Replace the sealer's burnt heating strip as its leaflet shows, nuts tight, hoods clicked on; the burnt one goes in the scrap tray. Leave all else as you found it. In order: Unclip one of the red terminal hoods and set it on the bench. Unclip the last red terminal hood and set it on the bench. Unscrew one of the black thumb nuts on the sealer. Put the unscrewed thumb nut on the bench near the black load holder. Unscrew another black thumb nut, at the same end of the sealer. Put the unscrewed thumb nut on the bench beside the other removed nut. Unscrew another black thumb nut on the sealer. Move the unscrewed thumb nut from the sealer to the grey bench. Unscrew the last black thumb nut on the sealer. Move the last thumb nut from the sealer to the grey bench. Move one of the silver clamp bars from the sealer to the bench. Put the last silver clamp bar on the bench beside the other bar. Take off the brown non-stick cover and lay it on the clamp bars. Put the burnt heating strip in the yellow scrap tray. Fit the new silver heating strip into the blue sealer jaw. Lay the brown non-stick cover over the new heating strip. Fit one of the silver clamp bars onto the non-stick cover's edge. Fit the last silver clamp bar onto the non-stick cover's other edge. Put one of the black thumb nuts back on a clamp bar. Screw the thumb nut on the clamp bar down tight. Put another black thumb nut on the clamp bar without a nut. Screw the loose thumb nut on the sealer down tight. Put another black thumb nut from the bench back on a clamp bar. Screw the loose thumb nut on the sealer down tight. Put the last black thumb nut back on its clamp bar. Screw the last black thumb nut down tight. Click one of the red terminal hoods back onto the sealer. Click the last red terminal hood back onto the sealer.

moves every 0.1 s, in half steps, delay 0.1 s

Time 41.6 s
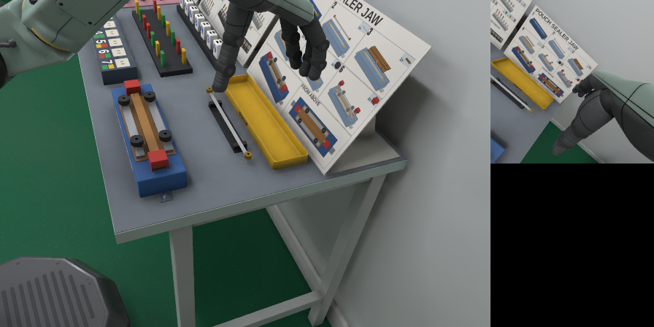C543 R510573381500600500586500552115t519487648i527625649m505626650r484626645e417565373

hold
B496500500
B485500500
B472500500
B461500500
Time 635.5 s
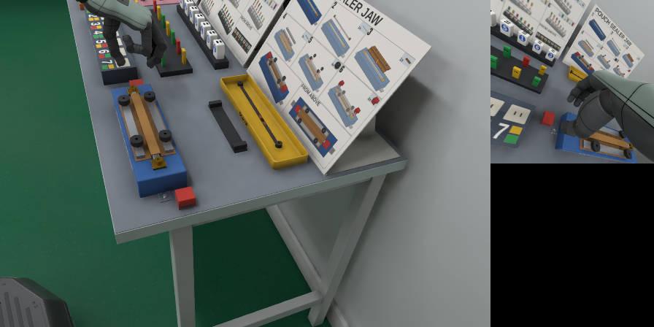C543 R443613458500600499598500521046t519524649i531589650m509589650r487548580e362561380

R493548514503484501500
R496532505503494501500
hold
hold
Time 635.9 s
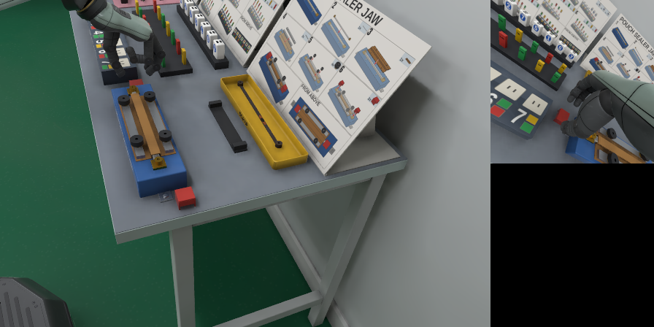C543 R441622462500600499593500537046t519524649i531589650m509589650r487548580e362561380

hold
R502524499
R502548499
R500548500
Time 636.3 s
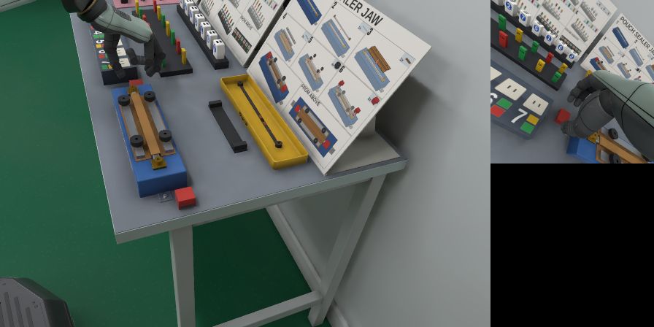C543 R441624462500600500593500537046t519524649i531589650m509589650r487548580e362561380

R500536500
R500520500
hold
hold
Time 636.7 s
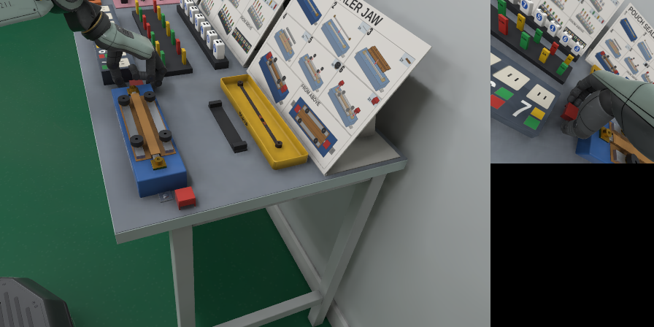C543 R441633462500600500593501536046t519524649i531589650m509589650r487548580e363561380

Rt500503500i500498500m500498500
Rt500507500i500494500m500495500
Rt500510500i500491500m500492500
Rt500511500i500489500m500490500
Rt500505500i500494500m500489500
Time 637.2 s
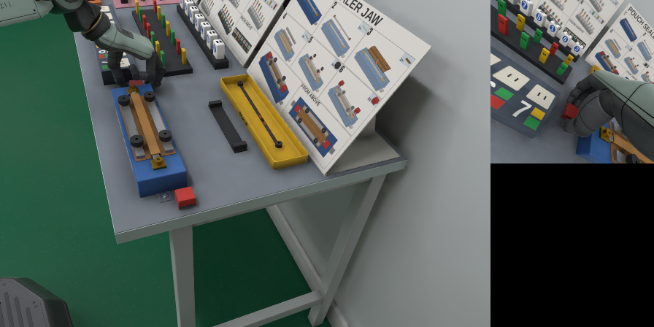C543 R441633462500600500593500536035t519530649i531583650m509584650r487548580e363561380

Rt500499500i500499500m500498500
Rt502513496i499494498m499496498r500500498
Rt503527491i498488496m499492495r500500496
Rt504536486i498483494m499486493
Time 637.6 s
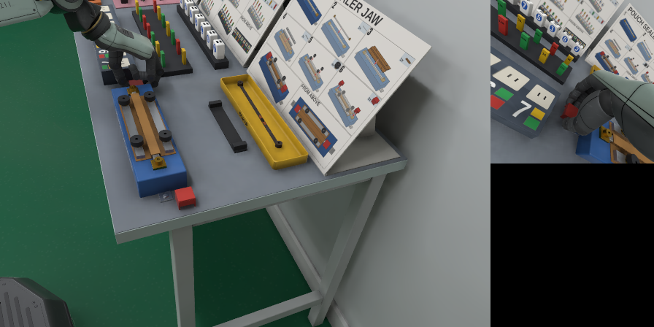C543 R441633462500600500593500536028t519532649i531579650m508579650r487548580e363561380

Rt504533488m499485494r500500496
Ri498482494m499484494r500500497
Rr500500497
Rr500501497
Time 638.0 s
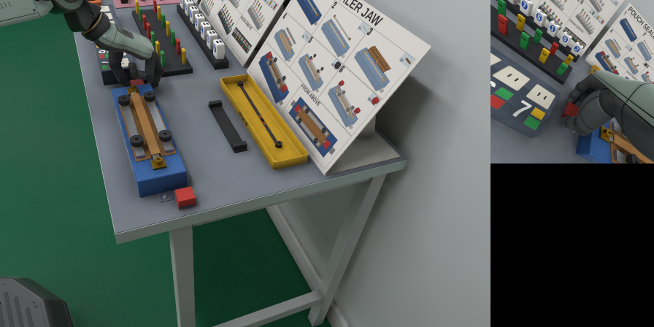C543 R441633462500600500593500536025t519535648i531579650m508579649r487548574e363561380

R500496500
R500480500r500501497
R500458500
R499434498r500501497
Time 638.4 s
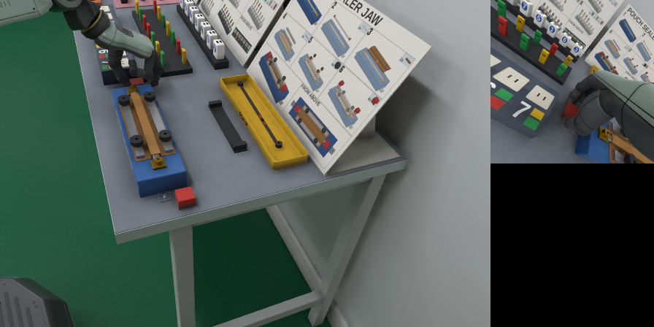C543 R441631462500600500593500536025t519535648i531579650m508579649r487549571e362561380

R500420493
R508428468497500507500
R514448441495498510500t503533488r500501499
R517476427494498513500
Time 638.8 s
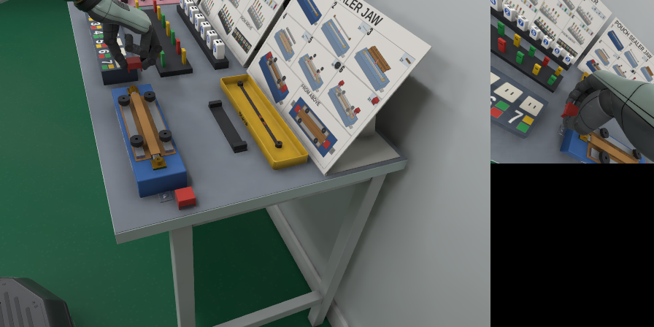C543 R442615459498600500593502536025t519535648i531579650m508579649r487550568e361561378

R515502428493500514500
R510522450495500510500
R506530477496500505500
R502522492
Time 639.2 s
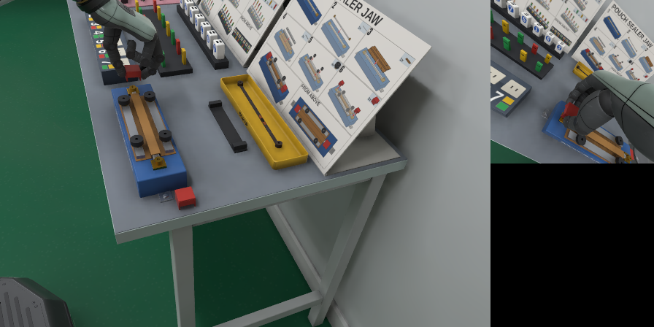C543 R444614445489599496592511537025t519535648i531578650m508579649r486551568e361562374

hold
hold
hold
R500508500499500498500
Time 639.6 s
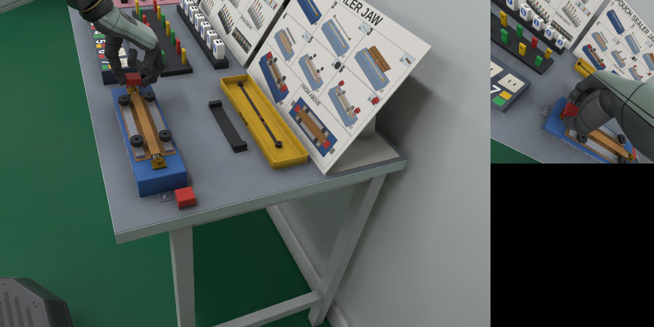C543 R445617444489599495592512537025t519535648i531578650m508579649r486551568e361562373

R499516503
R499516503499498498500
R500510500
R499506498501500497500
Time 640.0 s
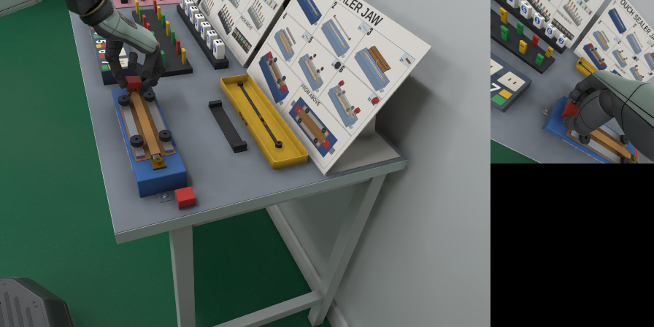C543 R445620444490599494592512537025t519535648i531578650m508579649r486551568e361562373

R496502498
hold
R497500499502500496500
R497504499505500492500
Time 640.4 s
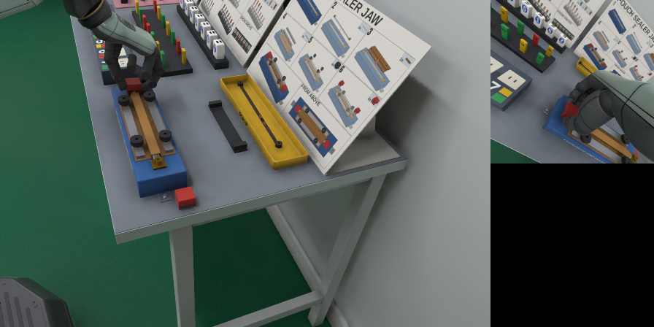C543 R444620444491599494592510537025t519535648i531578650m508579649r486551568e360562373

R496504498505500490500
R497504499504500488500
R497506499504500488500
hold
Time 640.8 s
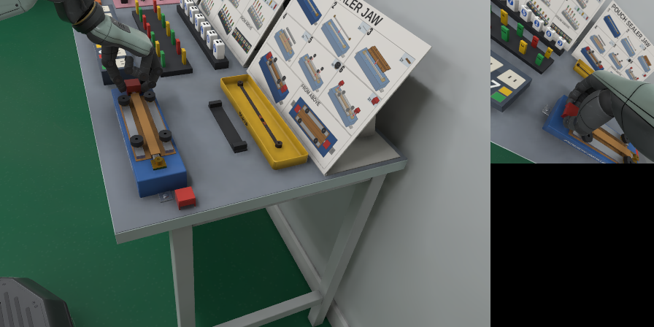C543 R444621444499600497593502538025t519535648i531578650m508579649r486551568e357563370

R500502500501500497500
hold
hold
R500506500
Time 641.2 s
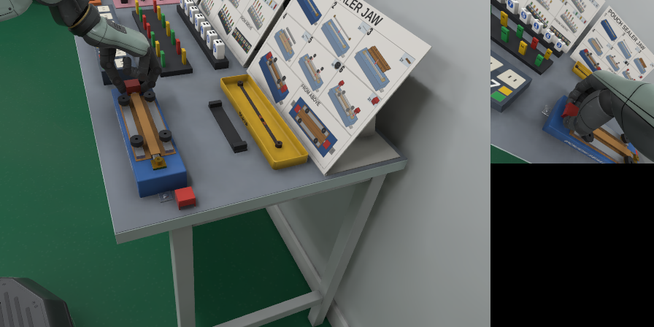C543 R444621443502600498593499538025t519535648i531578650m508579649r486551568e355563368

R500510500
R500512500
R501516502
R501520502
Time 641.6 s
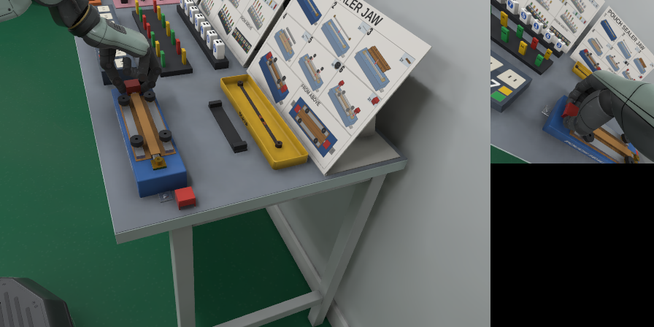C543 R444622444502600499593498538024t518535648i531578650m508579649r486551568e355563368

R500522500
hold
hold
R501510502
R500502500
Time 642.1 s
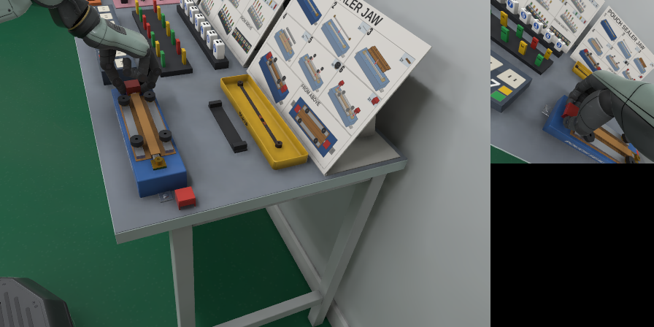C543 R444622444502600499593498537024t518535648i530578649m508578649r486551568e355563368

R501498502
R501494502
hold
R501494502
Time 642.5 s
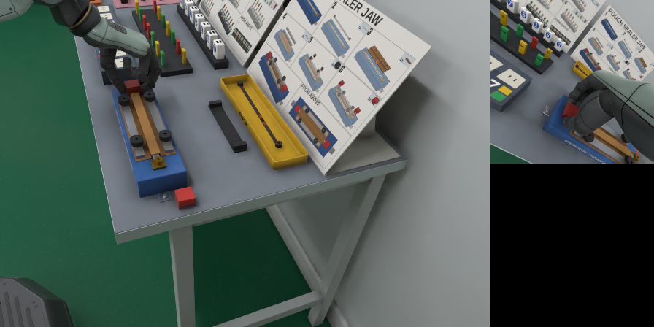C543 R444622443502600498593499537025t518535648i531578650m508579650r486551568e355564368

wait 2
R501496502
R501500502t503526492i499487497m500488496
Rt501509498i500496499m500496499
Rt500499500i500501500m500501500
hold
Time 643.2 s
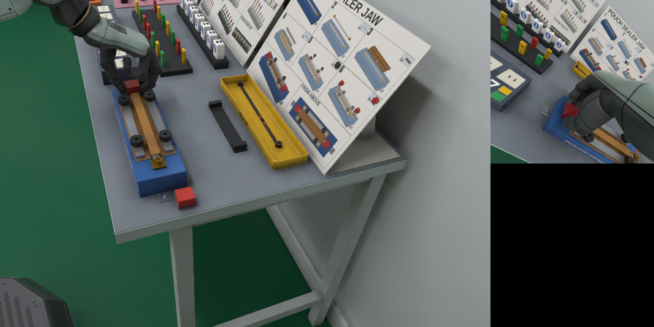C543 R444621443502600499593499537026t518533649i531578650m508579650r486551568e355563368

Ri500501500m500501500
Rt500501500i500501500m500501500
Rt500499500i500503500m500503500
Rt501494500i500506500m500506500r500499503
Rt502493499r500498507
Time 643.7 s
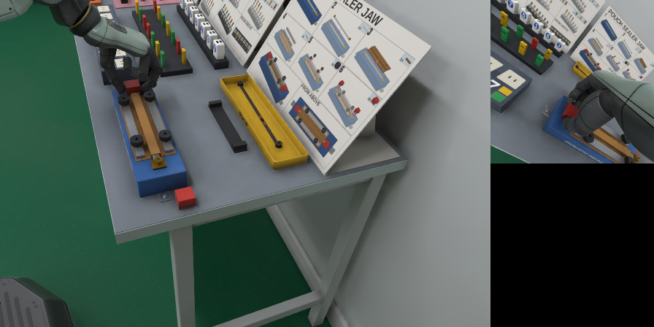C543 R444621444502600499593499538032t518531649i531581650m508582650r486551568e355563368

Rt501495500i500503500m500503500r500497508
Rt501499500r500498508
Rt500501500
Rr500500503
